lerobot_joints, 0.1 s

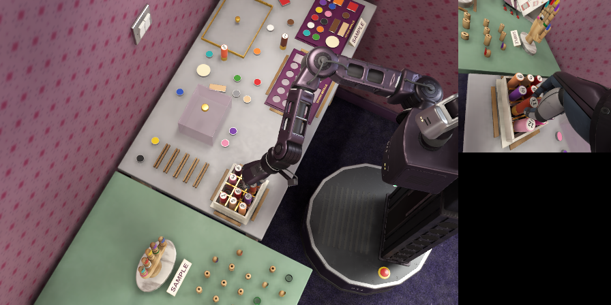R joints 101 6 -107 97 -117 58 -106, 490 141 102, 0 0 -100, 86 50 0, 10, tips 13 23 105, 13 54 106, 6 37 57, -9 35 50, -18 34 46. Torso joints 546. Base. Camera 474 688 1801, 6 -35 -94, -98 -21 2
{"j1.pos": 101.3, "j2.pos": 6.3, "j3.pos": -106.6, "j4.pos": 97.5, "j5.pos": -117.3, "j6.pos": 58.0, "j7.pos": -106.5, "grip.pos": 13, "thumb_x.pos": 13.0, "thumb_y.pos": 22.7, "thumb_z.pos": 104.5, "index_x.pos": 12.5, "index_y.pos": 54.5, "index_z.pos": 105.5, "middle_x.pos": 5.7, "middle_y.pos": 37.0, "middle_z.pos": 57.1, "ring_x.pos": -8.7, "ring_y.pos": 34.5, "ring_z.pos": 50.4, "little_x.pos": -18.0, "little_y.pos": 34.2, "little_z.pos": 45.6, "t1.pos": 545.9, "forward.pos": 0.0, "left.pos": 0.0, "turn_left.pos": 0.0}

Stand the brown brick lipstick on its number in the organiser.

{"j1.pos": 99.0, "j2.pos": 5.9, "j3.pos": -108.0, "j4.pos": 97.2, "j5.pos": -120.6, "j6.pos": 57.1, "j7.pos": -104.8, "grip.pos": 0, "thumb_x.pos": 13.6, "thumb_y.pos": 27.9, "thumb_z.pos": 103.5, "index_x.pos": 13.0, "index_y.pos": 49.1, "index_z.pos": 104.4, "middle_x.pos": 5.6, "middle_y.pos": 37.0, "middle_z.pos": 56.9, "ring_x.pos": -8.9, "ring_y.pos": 34.8, "ring_z.pos": 50.4, "little_x.pos": -17.6, "little_y.pos": 34.2, "little_z.pos": 45.5, "t1.pos": 546.0, "forward.pos": 0.2, "left.pos": 0.0, "turn_left.pos": 0.0}
